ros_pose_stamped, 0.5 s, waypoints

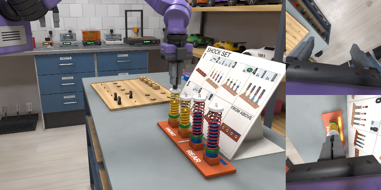R 294 -645 1000, 0 0 -100, 74 -67 0, 8. L 490 166 1153, 0 0 -100, 0 100 0, 94. Base. Camera -474 -966 1220, 82 48 -31, 50 -86 0
right_pose: {position: {x: 0.2938, y: -0.6448, z: 0.9995}, orientation: {x: 0.915, y: 0.404, z: 0.001, w: 0.000}}
right_gripper: {position: 0.0081}
left_pose: {position: {x: 0.4896, y: 0.1660, z: 1.1532}, orientation: {x: 0.000, y: 1.000, z: 0.000, w: 0.000}}
left_gripper: {position: 0.0940}
base: {forward: 0.0000, left: 0.0000, turn_left: 0.000}

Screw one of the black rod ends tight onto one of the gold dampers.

right_pose: {position: {x: 0.2932, y: -0.6455, z: 0.9983}, orientation: {x: 0.914, y: 0.407, z: 0.001, w: -0.004}}
right_gripper: {position: 0.0321}
left_pose: {position: {x: 0.4898, y: 0.1656, z: 1.1532}, orientation: {x: 0.000, y: 1.000, z: 0.000, w: 0.000}}
base: {forward: -0.0002, left: 0.0000, turn_left: 0.000}
